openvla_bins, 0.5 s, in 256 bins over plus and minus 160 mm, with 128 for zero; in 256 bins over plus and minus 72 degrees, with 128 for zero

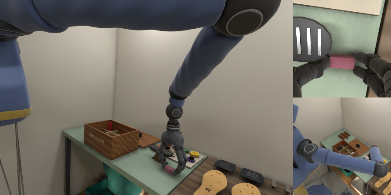R 111 325 720, -5 99 10, 77 10 -63, 44, tips 0 -34 176, 15 33 178, -15 33 178. Base. Camera 421, 7 -99 -11

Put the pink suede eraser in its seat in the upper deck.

130 103 125 128 129 127 50 128 128 128 128 128 128 128 128 128 128 128 128
